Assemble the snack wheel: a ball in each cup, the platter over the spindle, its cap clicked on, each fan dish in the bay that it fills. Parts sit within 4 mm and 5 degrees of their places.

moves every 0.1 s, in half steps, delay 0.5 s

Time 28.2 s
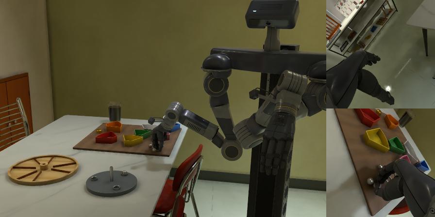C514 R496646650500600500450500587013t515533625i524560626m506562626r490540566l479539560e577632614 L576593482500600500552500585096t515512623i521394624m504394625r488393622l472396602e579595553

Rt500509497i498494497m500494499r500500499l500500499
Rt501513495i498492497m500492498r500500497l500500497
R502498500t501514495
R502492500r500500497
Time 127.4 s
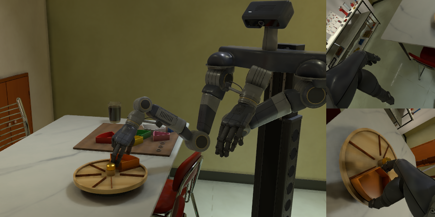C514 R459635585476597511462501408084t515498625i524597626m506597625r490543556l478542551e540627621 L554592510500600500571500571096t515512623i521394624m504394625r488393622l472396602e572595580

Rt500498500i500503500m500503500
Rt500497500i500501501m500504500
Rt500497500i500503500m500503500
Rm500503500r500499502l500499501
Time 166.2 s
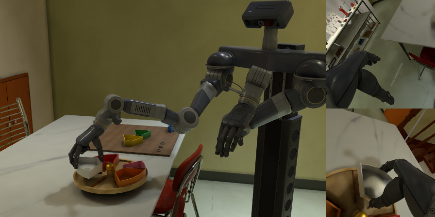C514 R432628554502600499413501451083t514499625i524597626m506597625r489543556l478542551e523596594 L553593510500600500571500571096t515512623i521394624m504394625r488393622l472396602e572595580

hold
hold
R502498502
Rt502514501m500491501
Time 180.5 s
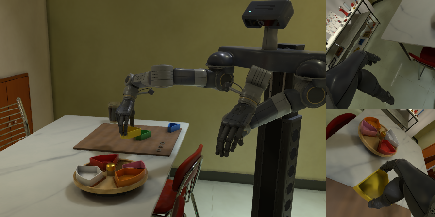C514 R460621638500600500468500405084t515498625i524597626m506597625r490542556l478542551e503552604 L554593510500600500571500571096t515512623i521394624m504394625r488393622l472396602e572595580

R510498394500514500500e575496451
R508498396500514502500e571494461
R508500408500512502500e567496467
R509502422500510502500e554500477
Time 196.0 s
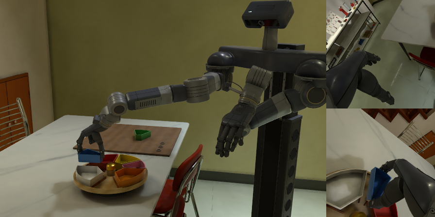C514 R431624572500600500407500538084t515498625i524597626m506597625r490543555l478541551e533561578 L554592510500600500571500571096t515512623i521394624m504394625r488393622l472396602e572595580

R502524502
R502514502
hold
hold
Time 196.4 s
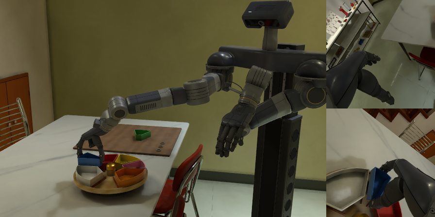C514 R431630572499600499407499538084t515498625i524597626m506597625r490543555l478541551e532564578 L554593510500600500571500571096t515512623i521394624m504394625r488393622l472396602e572596579

R504498502
hold
hold
R502498500
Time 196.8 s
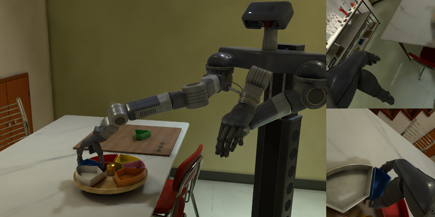C514 R430635572499600499407499538084t515498625i524597626m506597625r490543555l478541551e532566579 L554592510500600500571500571096t515512623i521394624m504394625r488393622l472396602e572596579

Rt501514501i499492501m500493500
Rt500506500i500497500m500497500
Rt500499500i500501500m500501500
Rt500498500i500502500m500502500
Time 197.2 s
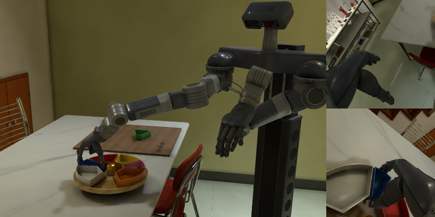C514 R431634572499600499407499538084t515498625i524597626m506597625r490543555l478541551e532566579 L554592510500600500571500571096t515512623i521394624m504394625r488393622l472396602e572596579

Rt500497501i500500501m500503500
Rt500497500i500502500m500504500
Ri500503500
hold
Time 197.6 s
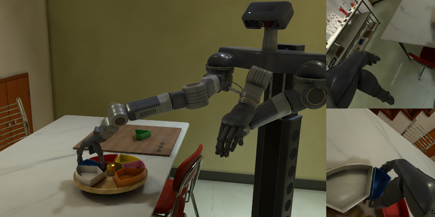C514 R431635572499600499407499538084t515497624i524597626m506597625r490543555l478541551e532566579 L554592510500600500571500571096t515512623i521394624m504394625r488393622l472396602e572596579

Rt500499500i500501500m500501500r500498502l500499501
R502492502t500498500m500501500r500499504l500499503
R502482502i500501500r500498507l501497504
R504470504500502500500r500499506l501499506
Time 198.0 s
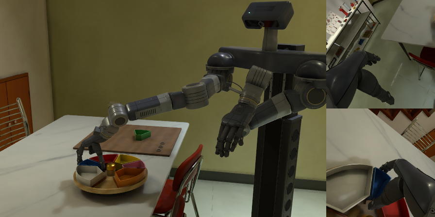C514 R431634572499600499407499538092t515493625i524599626m506601625r490543555l478541551e532566579 L554592510500600500571500571096t515512623i521394624m504394625r488393622l472396602e572596579

R506462510500504500500r500499503l500500504
R512468526500508500500r500500502l500500503
R517482546500514500500r500500502l500500502
R523494568500522500500e514490494
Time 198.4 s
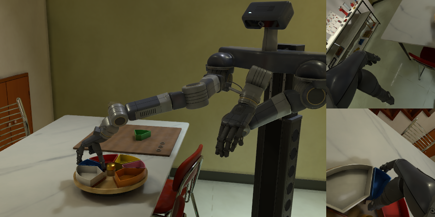C514 R430634572499600499407499538095t515492624i524601626m507602625r490542558l478540553e532565578 L554593510500600500571500571096t515512623i521394624m504394625r488393622l472396602e572596579

R529496586500528500500r500500502l501500502e516488494
R532498595500530500500e514496494
R534500599500532500500e508500498
R534498599500532498500e502502498
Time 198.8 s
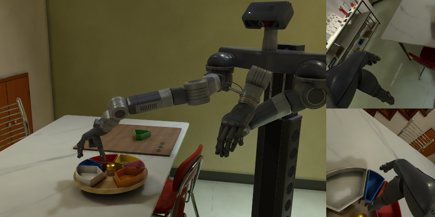C514 R432627576499600499409499542095t515491624i524601626m507603625r490541563l478539558e535562577 L554592510500600500571500571096t515512623i521394624m504394625r488393622l472396602e572596579

R534498599502532498500e498502500
R534500599502532500500e490500504
R534500599500532500500e488502504
R534498599500532500500e484504506
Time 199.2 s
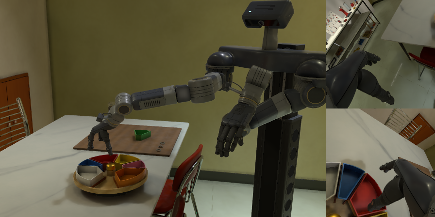C514 R438627595498600499420499560096t515491624i524601626m507603625r490541565l479539560e538560576 L554593510500600500571500571096t515512623i521394624m504394625r488393622l472396602e572595580

R534498601502532500500e474502510
R532498599500532498500e470502513
R532498599500532498500e464502517
R534500599502532500500e462506519
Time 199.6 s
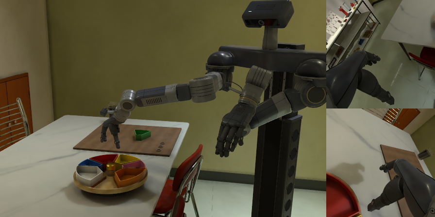C514 R446627617499600499438500578096t515491624i524601626m507603625r490541566l479539560e537559576 L554593510500600500571500571096t515512623i521394624m504394625r488393622l472396602e573595580

R534498597500532500500e458504523
R534498597500532500500e456504525
R534498599500532500500e451508531
R534498599500532500500e449508537
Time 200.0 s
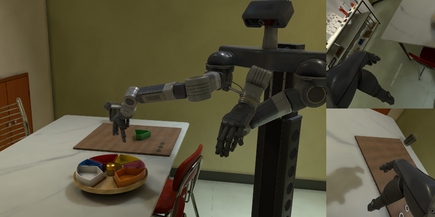C514 R453627640499600499459500591096t515491624i524601626m507603625r490541566l479539560e531559579 L554593510500600500571500571096t515512623i521394624m504394625r488393622l472396602e573595580

R534500599502532500500e447506541
R534506595502530500500e447510547
R532514591500528500500e449516549
R527526578500526500500e455524549
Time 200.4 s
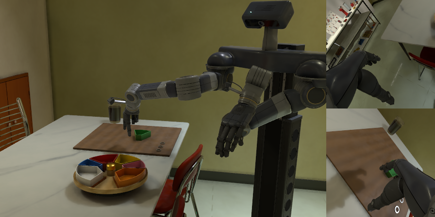C514 R460627662499600500483500599096t515491624i524601626m507603625r490541566l479539560e521560585 L554592510500600500571500571096t515512623i521394624m504394625r488393622l472396602e572595580

R521534560500520500500e467530541
R515530538500512500500e478522528
R508520518500506500500
R506510506
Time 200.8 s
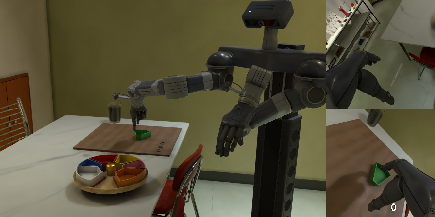C514 R467628683500600500507500600096t515491624i524601626m507603625r490541566l479539560e509561595 L553592510500600500571500571096t515512623i521394624m504394625r488393622l472396602e572596579

hold
hold
R502502500502500500500
R500510500
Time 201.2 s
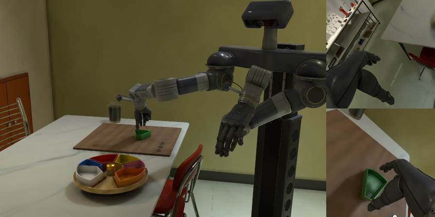C514 R471635695500600499520501598096t515491624i524601626m507603625r490541566l479539560e504566602 L553593511500600499571500571096t515512623i521394624m504394625r488393622l472396602e572596579

R500518500
R502524500
R504520500
R504512500
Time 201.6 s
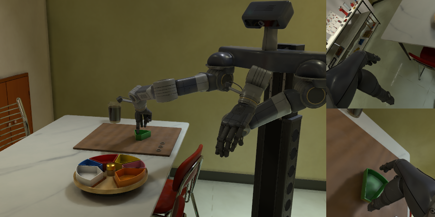C514 R471636695500600500521500598096t515491624i524601626m507603625r490541566l479539560e504567602 L554592510500600500571500571096t515512623i521394624m504394625r488393622l472396602e572595579

R502504500
R502500500
hold
hold
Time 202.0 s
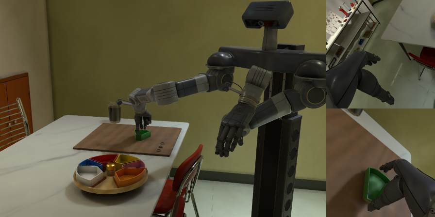C514 R471641695500600500521500598096t515491624i524601626m507603625r490541566l479539560e504570603 L553592510500600500571500571096t515512623i521394624m504394625r488393622l472396602e572595579

Rt500509500i500494500m500492500
Rt500512500i500491499m500488500
Ri500491499m500489500
Rt500501500i500503499m499500500
Rt500507501i500500501m500498500r500500499l500500499
Rt500513502i499496502m500494500r500500497l500500497
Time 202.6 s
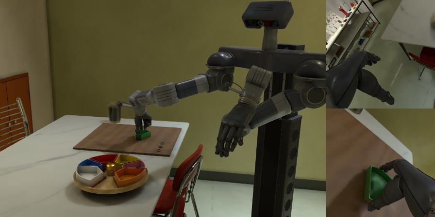C514 R471642695500600500521500598095t515492624i524601626m507603625r490541566l479539560e504571603 L553592510500600500571500571096t515512623i521394624m504394625r488393622l472396602e572595579

Rt500517502i499493502m500491500
Rr500500497l501500497
R504494500t500517501i500492501m500489500r500500497l501501497
R504488500
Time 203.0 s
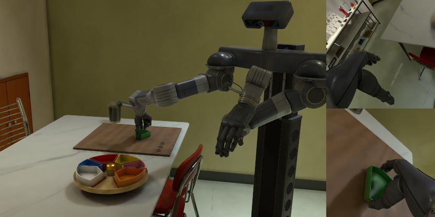C514 R471642695500600500521500598086t515497624i524598625m506597625r490541566l479539560e504571603 L553592510500600500571500571096t515512623i521394624m504394625r488393622l472396602e572595579

R502480500r500500497l500500498e500488498
R502470500r500500497l500500498e500478496
R502468500
R504474500r500501497l500501498
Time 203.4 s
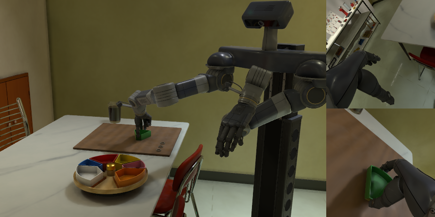C514 R471642695500600500521500598083t515499625i524598626m506597625r490541562l479539557e504571603 L553592510500600500571500571096t515512623i521394624m504394625r488393622l472396602e572595579

R504484500
hold
Rr499501499l500501499
R502498500
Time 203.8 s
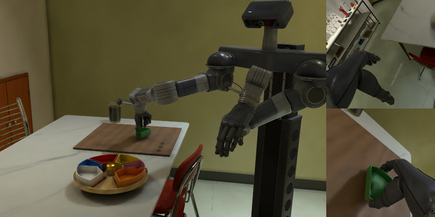C514 R471637695500600500521500598083t515499625i524597626m506597625r490541559l479540554e504567602 L553592510500600499571500571096t515512623i521394624m504394625r488393622l472396602e572595580

hold
Re504518498
R502498502e510550496
Re516574498
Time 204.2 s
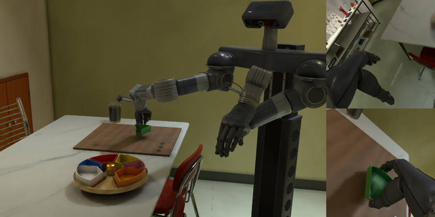C514 R471635695500600500521500598083t515499625i524597626m506597625r490542556l478541551e504566602 L553592510500600500571500571096t515512623i521394624m504394625r488393622l472396602e572595580

Re520580502
Re522580508
Re522578516
Re522576522
Re522574528
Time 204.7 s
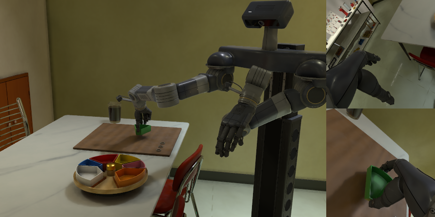C514 R471635696500600500521500598083t515499625i524597626m506597625r490542556l478542551e506576602 L554593510500600500571500571096t515512623i521394624m504394625r488393622l472396602e572595580

Re523570534
Re523564540
R504496500e523558540
R508490492500494500500e520538522 L510500500
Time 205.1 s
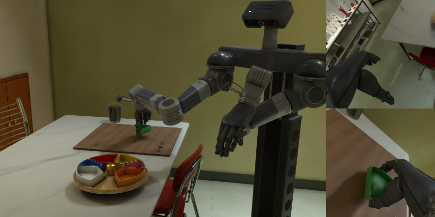C514 R471635695500600501521499598083t515499625i524597626m506597625r490542556l478542551e511593605 L553592510500600500571500571096t515512623i521394624m504394625r488393622l472396602e572595580

R512478480500488500500 L518502498500498500500e496492508
R519458460500478502500 L534510493500494500500e494484520
R529442441500466500500 L550516491500492500500e494480524
R537440423500456500500e549502451 L568524489500488500500e500496512
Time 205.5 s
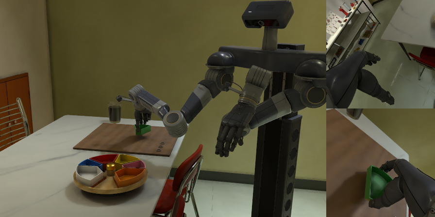C514 R471634695500600501521499598083t515499625i524597626m506597625r490542556l478542551e516607613 L553592510500600500571500571096t515512623i521394624m504394625r488393622l472396602e572595580

R538450411500450500500e563504449 L580534489500486500500e508516496
R536468407500446500500 L588538484500484500500
R532484407498444500500 L588540484500484500500
R528494409498444498500 L582540487500486500500
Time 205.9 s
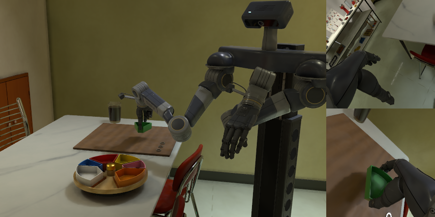C514 R475626687500600501503499600083t515499625i524597626m506597625r490542556l478542551e522610609 L560595509500600500568500573096t515512623i521394624m504394625r488393622l472396602e571593583

R524498410500446498500 L574540489500488500500
R518500410500446500500 L558536493500490500500
R516500410498444500500 L544530493500492500500e508512494
R512500410498444498500 L526520496
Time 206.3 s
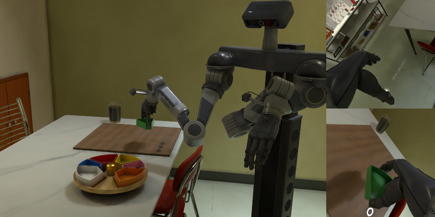C514 R482619666499600501463499593083t515499625i524597626m506597625r490542556l478542551e539614600 L578603506500600500559500581096t515512623i521394624m504394625r488393622l472396602e574598581

R508500412500446500500 L512512500500498500500
R504500412498446500500e536506507
R500500412498444498500e526502500
R496500412498444500500e514500498
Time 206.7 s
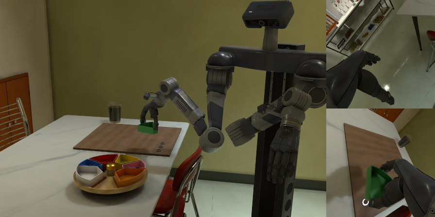C514 R486619646499600501428499569083t515499625i524597626m506597625r490542556l478542551e555620601 L591611503499600500552501585096t515512623i521394624m504394625r488393622l472396602e576603578

R494500412498446500500e508498496
R490498412500446500500
R487498414500444500500
R483500416498444500500
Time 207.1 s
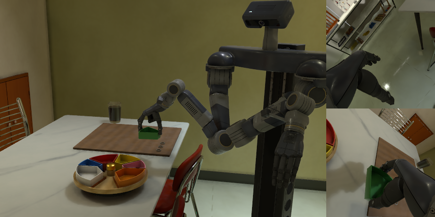C514 R486619626500600500405500532083t515499625i524597626m506597625r490542556l478542551e564622603 L593613503499600500551501586096t515512623i521394624m504394625r488393622l472396602e577603578

R479500416498446500500
R475498416498446500500
R471498414498444500500
R467498417498444500500e460470473
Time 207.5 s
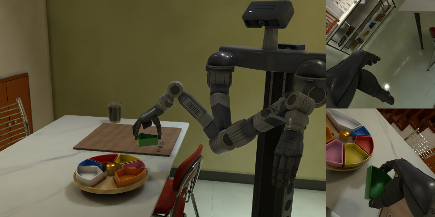C514 R484619606500600501401500490083t515499625i524597626m506597625r490542556l478542551e564621601 L593613503500600500551501586096t515512623i521394624m504394625r488393622l472396602e577603578

R465500419498446500500e456466473
R461500417498446502500e448464477
R457498417498446502500i498493501m501489500r500501499e440458479
R451498419498446500500
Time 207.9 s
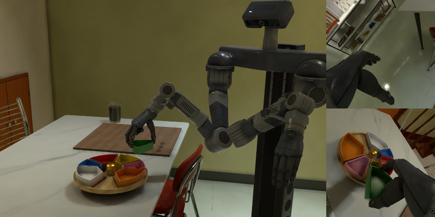C514 R478619586500600500414500449083t515499625i524597626m506597625r490542556l478542551e557616597 L593613503500600500551501586096t515512623i521394624m504394625r488393622l472396602e577603578

R447498421498446500500
R447500425498448500500
R447502429500450500500
R453510441498458502500
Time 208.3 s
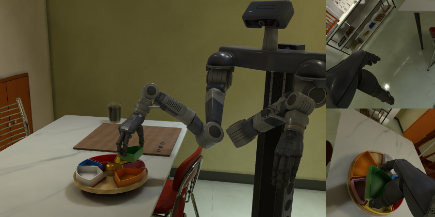C514 R469619567500600500443500418083t515499625i524597626m506597625r490542556l478542551e545608591 L593613503500600500551501586096t515512623i521394624m504394625r488393622l472396602e577603578

R463520455498468502500
R478522472498482502500
R490516488498492502500
R498510496
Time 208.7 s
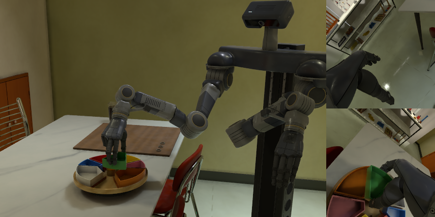C514 R457620550502600501481501402083t515499625i523597626m507597625r490543556l478542551e527595591 L593613503500600500551501586096t515512623i521394624m504394625r488393622l472396602e577603578

hold
hold
hold
hold
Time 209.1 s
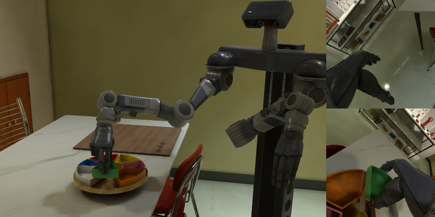C514 R451624543501600500498500400083t515499625i523597626m507597625r490543556l478542551e518588594 L592613503500600500551501586096t515512623i521394624m504394625r488393622l472396602e577603578

hold
R500496502
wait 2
Rt499517501i500494501m500489500
R504498502
hold
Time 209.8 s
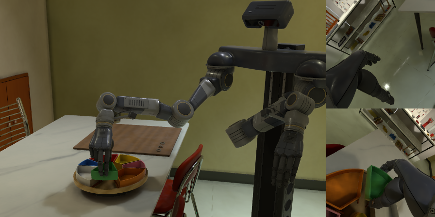C514 R451625543501600500497500400083t515499625i523597626m507597625r490543556l478542551e518588594 L593613503500600500551501586096t515512623i521394624m504394625r488393622l472396602e577603578

R504502502
R504508502
R504518502
R504526502
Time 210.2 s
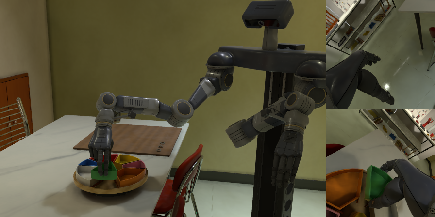C514 R450624543501600500497500400083t514499625i524597626m507597625r490543556l478542551e518588594 L593613503500600500551501586096t515512623i521394624m504394625r488393622l472396602e577603578

R502532502500498498500t501517501
R502532502
R502524502
R504514502
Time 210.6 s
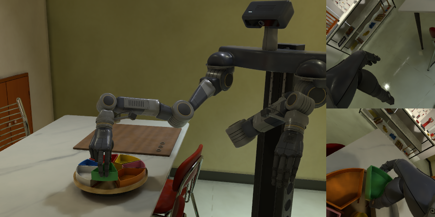C514 R451627543500600499497500400083t514499625i524597626m507597625r490543556l478542551e518589594 L593613503500600500551501586096t515512623i521394624m504394625r488393622l472396602e577603578

hold
R502500500
hold
hold
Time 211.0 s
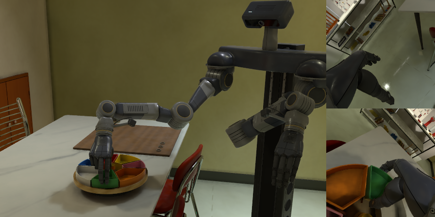C514 R451634543502600500498500400083t514499625i524597626m507597625r490543556l478542551e518591596 L593613503500600500551501586096t515512623i521394624m504394625r488393622l472396602e577603578

hold
R504498502
hold
R502498502500502500500
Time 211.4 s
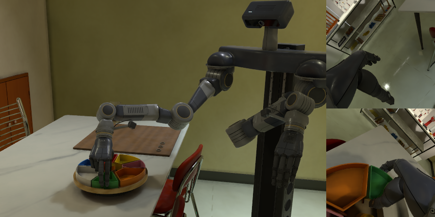C514 R451634543501600499498499400083t514499625i524597626m507597625r490543556l478542551e518591596 L593613503500600500551501586096t515512623i521394624m504394625r488393622l472396602e577603578

R498498502500506500500
R498498500500508502500
R498498500500508502500
R498498502500506500500
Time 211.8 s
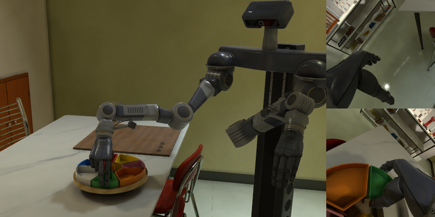C514 R451634543501600500498500400083t514499625i524597626m507597625r490543556l478542551e518592596 L593613503500600500551501586096t515512623i521394624m504394625r488393622l472396602e577603578

hold
Rt502517501i499494501
hold
Rt502516501
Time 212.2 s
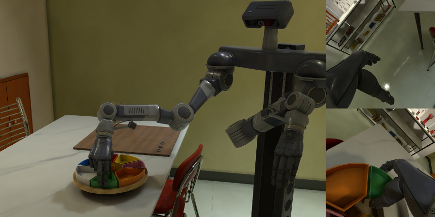C514 R450634543501600499493500400083t514499625i524597626m507597625r490543556l478542551e519592595 L593613503500600500551501586096t515512623i521394624m504394625r488393622l472396602e577603578

Rt500508501i500497501m500495501
Rt499500500i501500500m500501500
Rt499498500i500501500m500502500
Rt499497500i500503500m500503500
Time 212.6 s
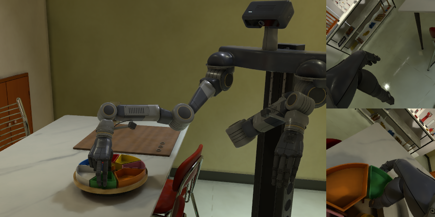C514 R449634543501600499492500400083t515499625i524597626m507597625r490543556l478542551e519592595 L593613503500600500551501586096t515512623i521394624m504394625r488393622l472396602e577603578

Rt500497500m500504500
Rt500497500i500503500
Rt500497500r500499502l500499503
Rt500497500i499501500r500498506
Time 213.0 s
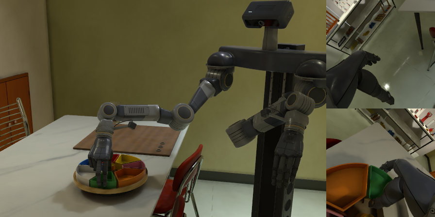C514 R449634543501600499492500400086t515497625i525598626m507599625r490543556l478542551e519592595 L593613503500600500551501586096t515512623i521394624m504394625r488393622l472396602e577603578

R502494500r500499504l501498506
R502488500r500499507
R506476504l500500503
R508462506r500499505l500500502
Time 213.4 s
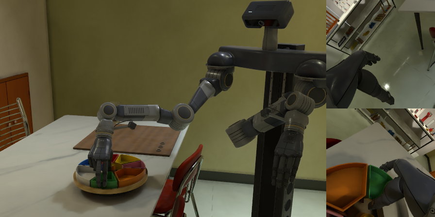C514 R449634543501600499492500400094t515493625i525603625m507602625r490543556l478541552e519592595 L593613503500600500551501586096t515512623i521394624m504394625r488393622l472396602e577603578

R516450514r500500502l500500502
R526442524r500500501
R541438533
R551438543
